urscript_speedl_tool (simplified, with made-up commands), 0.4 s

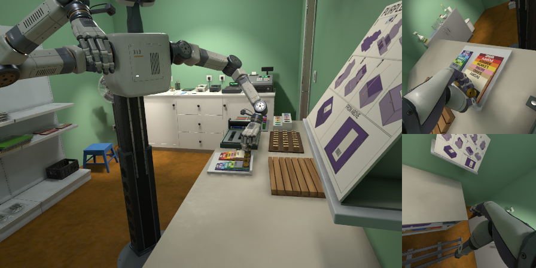R -282 34 777, 0 100 0, 64 0 -77, 96, tips 15 -12 123, 21 106 124, 4 106 125, -13 107 122, -28 104 102. L 226 503 1342, 0 100 0, 66 0 75, 18, tips 16 -30 124, 24 -63 125, 6 -62 124, -10 -43 56, -22 -42 51. Base. Camera 559, -1 29 96, 100 5 0

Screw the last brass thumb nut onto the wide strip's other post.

right: speedl(in_tool([0.000, 0.000, 0.000, 0.00, 0.00, 0.00]), a=5)
right: rq_move(0)
right: set_thumb([0.000, 0.000, 0.000])
right: set_index([0.000, 0.000, 0.000])
right: set_middle([0.000, 0.000, 0.000])
right: set_ring([0.000, 0.000, 0.000])
right: set_little([0.000, 0.000, 0.000])
left: speedl(in_tool([0.001, 0.000, 0.001, 0.00, -0.01, 2.12]), a=5)
left: rq_move(248)
left: set_thumb([0.000, -0.003, 0.000])
left: set_index([0.000, 0.000, 0.000])
left: set_middle([0.000, 0.003, 0.000])
left: set_ring([0.000, 0.000, 0.000])
left: set_little([0.000, 0.000, 0.000])
set_base([0.000, 0.000, 0.000])
